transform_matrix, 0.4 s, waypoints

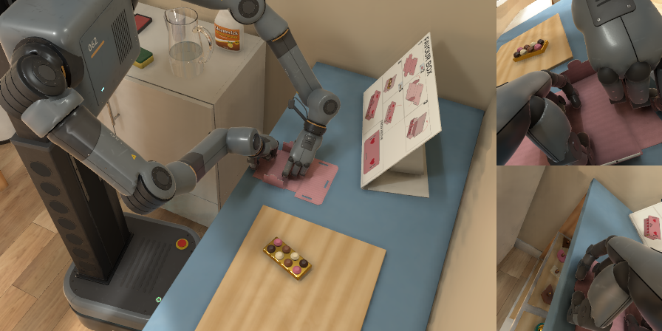R 432 169 -1, 1 2 -100, 34 94 2, 8, tips 18 29 107, 25 62 109, 6 44 69, -13 40 61. L 528 162 0, -19 1 -98, 6 100 0, 22, tips 17 -20 108, 26 -73 109, 6 -44 75, -13 -40 66. Base. Camera 658 -809 1136, -17 63 -76, 96 26 0
right matrix: -0.941 0.338 0.010 0.432 0.338 0.941 0.018 0.169 -0.003 0.021 -1.000 -0.001; gripper: 0.008; thumb: 0.018 0.029 0.107; index: 0.025 0.062 0.109; middle: 0.006 0.044 0.069; ring: -0.013 0.040 0.061
left matrix: -0.979 0.060 -0.194 0.528 0.059 0.998 0.013 0.162 0.194 0.001 -0.981 0.000; gripper: 0.022; thumb: 0.017 -0.020 0.108; index: 0.026 -0.073 0.109; middle: 0.006 -0.044 0.075; ring: -0.013 -0.040 0.066
base: 0.000 0.000 0.000

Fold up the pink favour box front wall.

right matrix: -0.941 0.337 0.010 0.433 0.337 0.941 0.016 0.169 -0.004 0.019 -1.000 0.002; gripper: 0.000; thumb: 0.018 0.031 0.106; index: 0.025 0.057 0.107; middle: 0.006 0.044 0.066; ring: -0.013 0.041 0.058
left matrix: -0.978 0.061 -0.198 0.526 0.061 0.998 0.008 0.162 0.199 -0.004 -0.980 -0.004; gripper: 0.024; thumb: 0.017 -0.018 0.109; ring: -0.013 -0.040 0.067
